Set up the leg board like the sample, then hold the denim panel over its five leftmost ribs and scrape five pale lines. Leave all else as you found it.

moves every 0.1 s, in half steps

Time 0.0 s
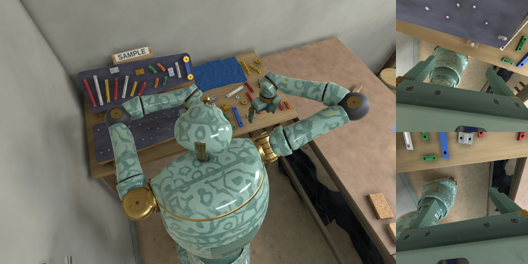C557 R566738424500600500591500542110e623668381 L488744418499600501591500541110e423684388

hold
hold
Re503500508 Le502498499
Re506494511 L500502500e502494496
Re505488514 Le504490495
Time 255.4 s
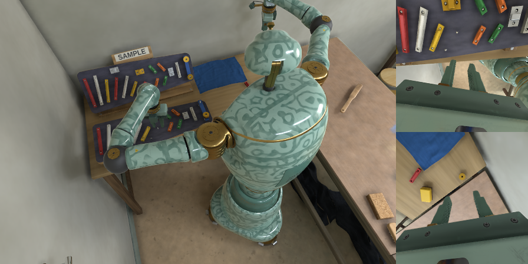C557 R585726557500600500510500599048e634681504 L448739416500600500600500500027e430684346

R502548499
R502562499
R500564500499498498500
R500566500
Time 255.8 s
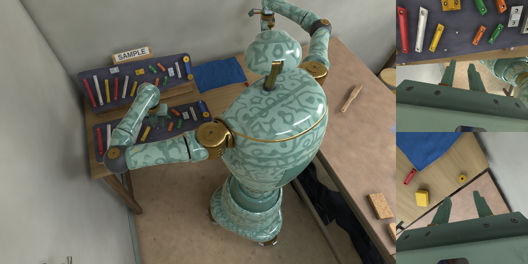C557 R585737557501600500510500600048e634686504 L448739416500600500600500500027e430684346

R499566498
R500564497
R502560499
R500556500
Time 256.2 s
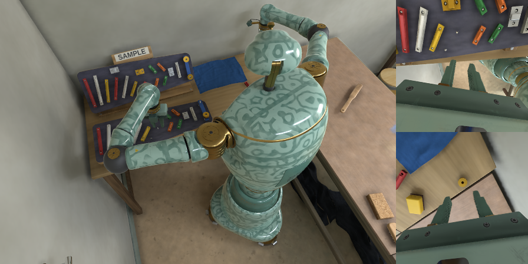C557 R585753557501600499509501600048e634692504 L448739416500600500600500500027e430684346

R500550500
R500548500
R500548500
R500548500
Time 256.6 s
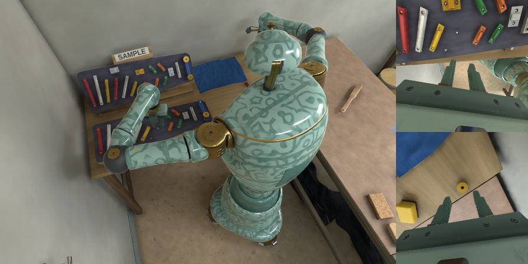C557 R585764557501600499509501600048e632697504 L448739416500600500600500500027e430684346

R500548500
R500548500
R500548500
R500544500
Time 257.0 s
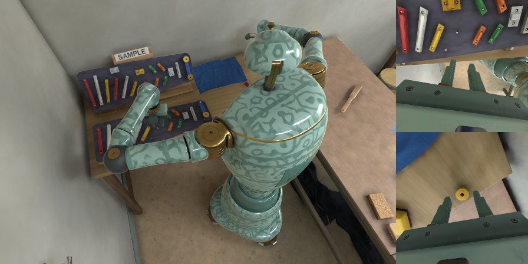C557 R585775557501600499509501600048e630701504 L448739416500600500600500500027e430684346

R500538500
R502522499
hold
R502500499
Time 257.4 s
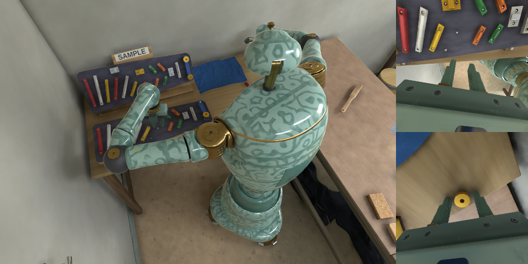C557 R585780557501600499509501600048e629704503 L448739416500600500600500500027e430684346

R500500500502500499460
R500500500502500499460
R499498498500500500470
hold
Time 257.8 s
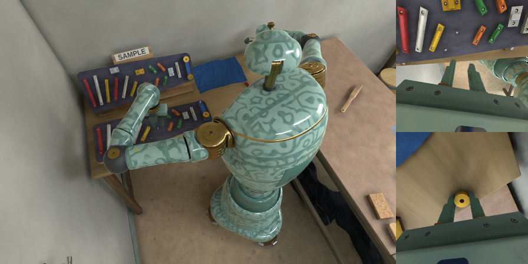C557 R585780557502600499509501600030e629704503 L448739416500600500600500500027e430684346

hold
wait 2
R502472499
R502444499e514470502
R502424499e517462502
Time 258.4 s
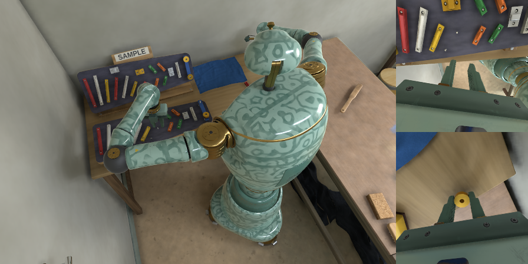C557 R585775557502600500509500600030e630701503 L448739416500600500600500500027e430684346

R500416497e514464502
R497414492e514468499
R488416484e511464502
R470432467500504500500e507470502
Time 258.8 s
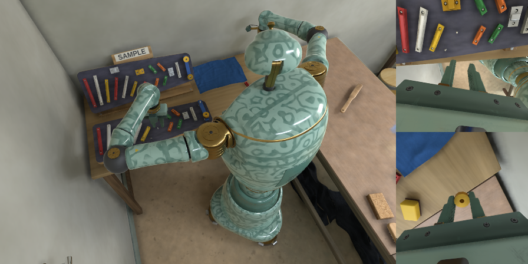C557 R584757555501600500509500600030e634693504 L448739416500600500600500500027e430684346

R452450449497508500500
R435472433497512500500
R428490424498514501500
R426500421498512501500
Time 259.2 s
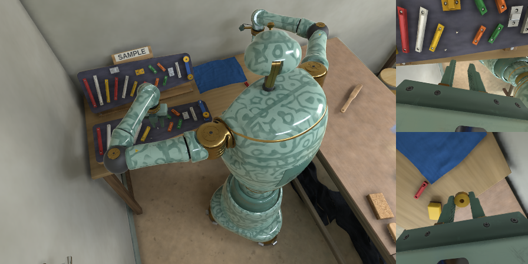C557 R571750543501600500517500599030e632690504 L448739416500600500600500500027e430685346

R423502420498512501500
R423500420500514500500
R424498422500514500500
R426498421498512501500
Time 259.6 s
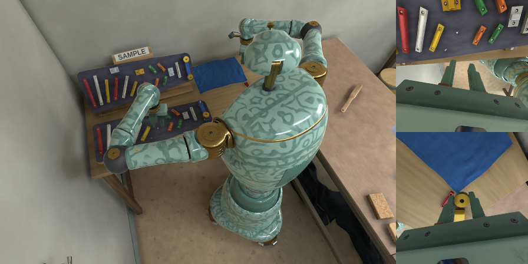C557 R557750528501600500526499597030e624690507 L448739416500600500600500500027e430685346

R426500421498512501500
R425500423498512501500
R425500423498512501500
R424498422498514501500
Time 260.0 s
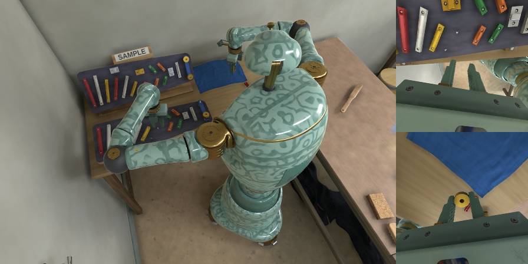C557 R539750510501600500535500594030e611689509 L448739416500600500600500500027e430685346

R427498422500514500500
R427498422500512500500
R425500423500512500500
R425500423500512503500
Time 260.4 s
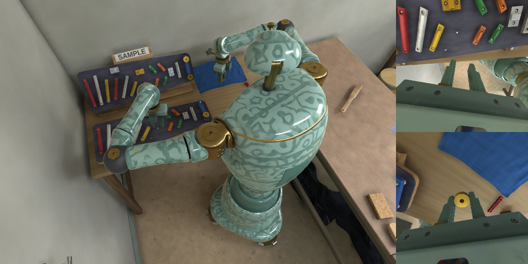C557 R525750495501600500543500590030e592687508 L448739416500600500600500500027e430685346

R425498423500514503500
R427498422498514501500
R425498423500512500500
R428500427501512502500
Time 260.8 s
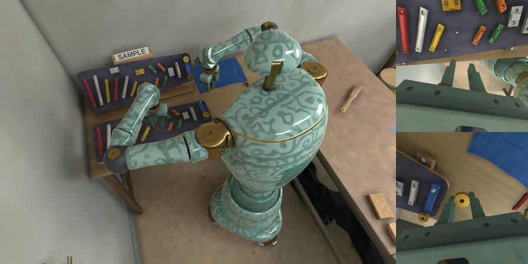C557 R506750477501600500553500585030e573685502 L448739416500600500600500500027e430685346

R434504432501512502500
R455518454500508503500
R476530475500496503500
R494522492498454501500
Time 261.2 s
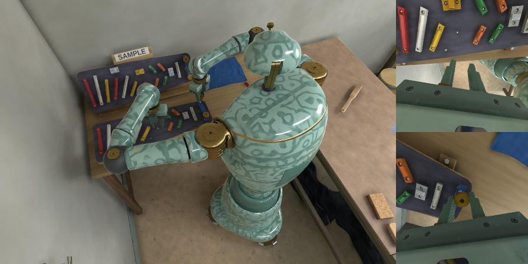C557 R496754466500600500557500582030e561687495 L447739416500600500600500500027e430685346

R500508500500414500500
R500500500501394502500
R500498500503390500500e506536498
R503498500502390499500
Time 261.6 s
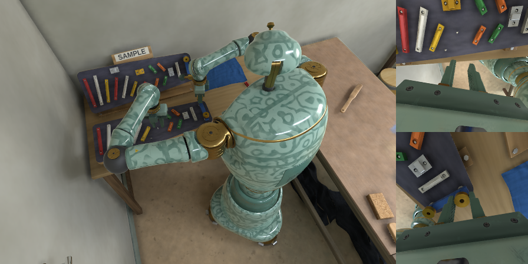C557 R495755466500600500488500599030e562694495 L447739416500600500600500500027e430684346

R501500502502390499500
R500500500501390502500
R502498499501390502500
R502498499503390500500
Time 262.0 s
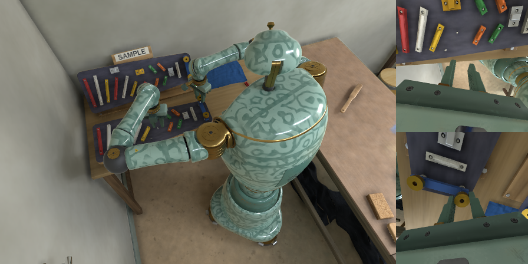C557 R496755466500600500420500560030e563700494 L447739416500600500600500500027e430684346

R500500500503390500500e500532493
R500500500502388499500
R500498500502388499500
R500498500501390502500
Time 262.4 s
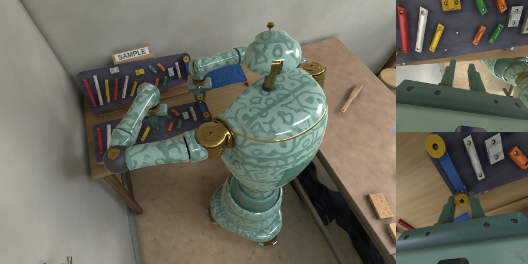C557 R496755466500600500402500481030e563706493 L447739416500600500600500500027e430684346

R502500499501390502500e502534489
R502498499503390500500
R502498499502390499500
R500498500502390499500
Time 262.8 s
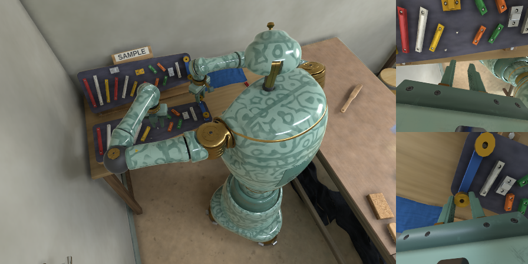C557 R496755466500600500446500416030e563712491 L448739416500600500600500500027e430684346

R500500500500390500500e500532483
R500500500501390502500
R502500499503388500500
R502498499503388500500
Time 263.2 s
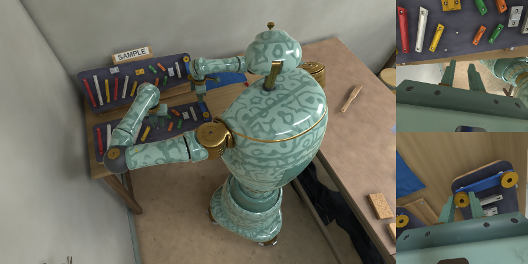C557 R496755466500600500515500401030e563718487 L448739416500600500600500500027e430684346

R502498499502398499500e498510491
R500498500500436500500
R500500500500476500500
hold
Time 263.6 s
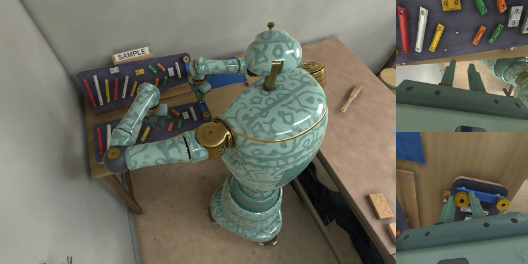C557 R496755466500600500568500427030e562720486 L448739416500600500600500500027e430684346

hold
R499502496499500498500
R500508493499498498500
R498510494
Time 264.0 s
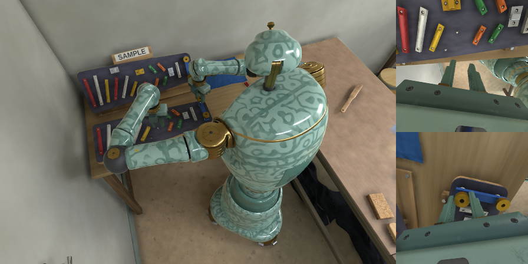C557 R495757465501600500569499428030e562720485 L448739416500600500600500500027e430684346

R500510497
R500510500
R500510500
hold
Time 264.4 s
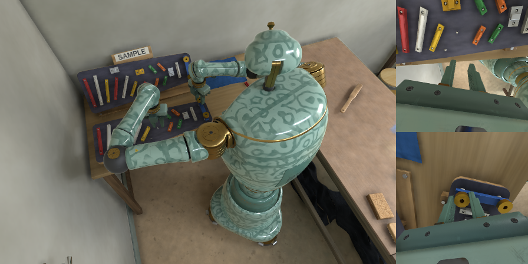C557 R495758465501600500569499428030e562722484 L448739416500600500600500500027e430684346

hold
R502502499500546500500
R502502499500590500500
R500502497500608500500
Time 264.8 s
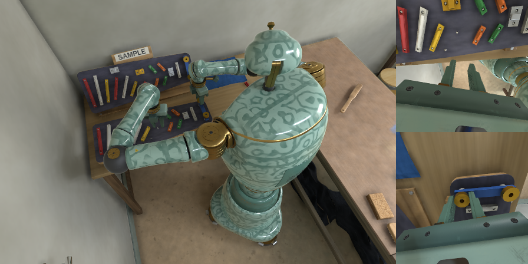C557 R495758465501600500534500406030e562720486 L448739416500600500600500500027e430684346

R500502497500610500500e501480514
R500502497500612500500
R502502496500612500500
R502502496500612500500
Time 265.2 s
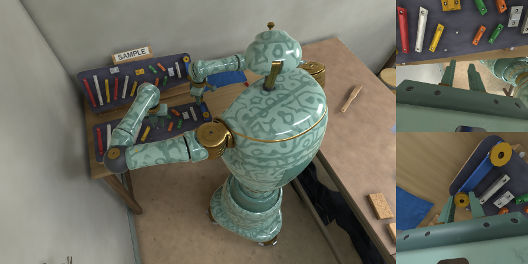C557 R495758465501600500454500411030e562714489 L448739416500600500600500500027e430684346

R502502496500610500500e502480509
R502502496500610500500
R502502496500612500500
R502502496498612501500
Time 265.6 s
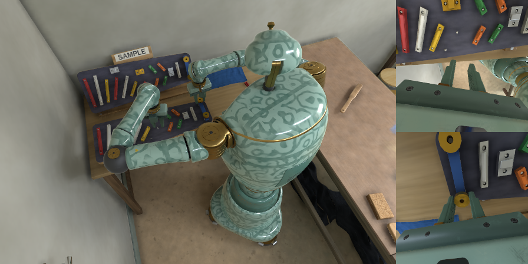C557 R495758466501600500404501473030e562709491 L448739416500600500600500500027e430684346

R502502496498610501500
R501502494498610501500
R501502494498612501500e498482504
R501502494498612501500
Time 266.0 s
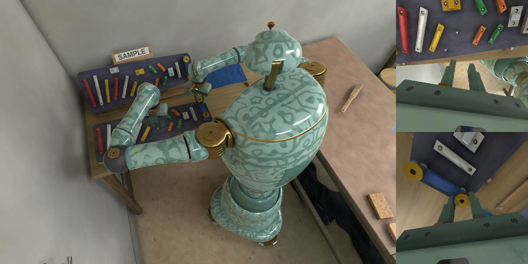C557 R495758466501600500415501552030e562703493 L448739416500600500600500500027e430684346

R501502494498610501500
R501502494500610500500
R501502494500612500500
R501502494500612500500
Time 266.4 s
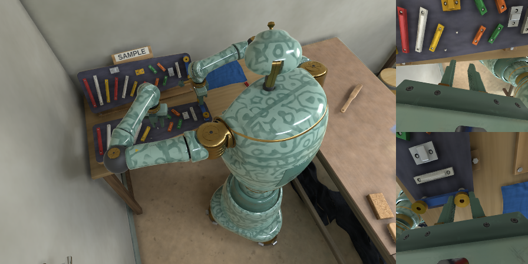C557 R495758466501600500480500598030e561697494 L448739416500600500600500500027e430684346

R501502494500610500500e497480502
R501502494500610500500
R501502494500610500500
R501504494500612500500
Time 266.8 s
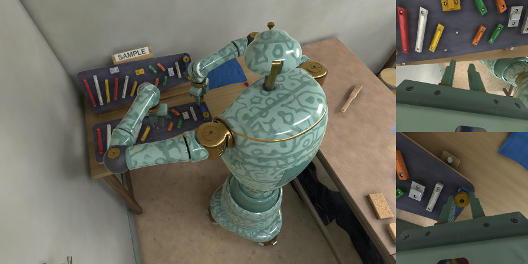C557 R495758466501600500557499582030e560691494 L448739416500600500600500500027e430684346

R502504496500612500500
R502504496500610500500
R502504496500604500500
R502504496500566500500
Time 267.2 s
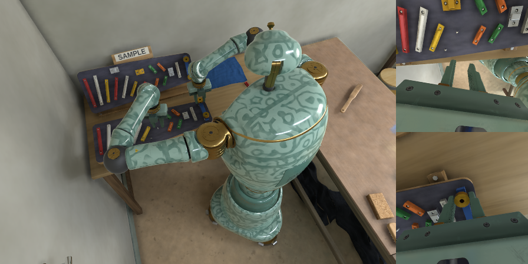C557 R495758466501600500598499520030e559685494 L448739416500600500600500500027e430684346

R502504496500524500500
hold
hold
R500498500
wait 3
R502500499500500500510
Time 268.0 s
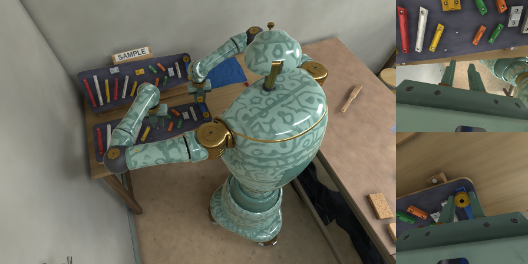C557 R495758466501600500599499515030e559684494 L448739416500600500600500500027e430684346

R502500499500500500509
hold
R500498500
R500500500500482500500
